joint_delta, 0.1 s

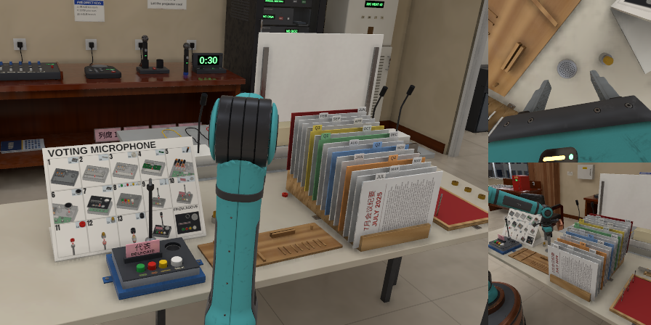R joints 9 -7 120 0 68 2, 549 -77 85, -1 1 -100, 19 98 0, 76. Base. Camera -781 103 737, 92 -12 -37, -10 -99 7

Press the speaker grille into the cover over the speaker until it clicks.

R503508524499464504500 B500500500
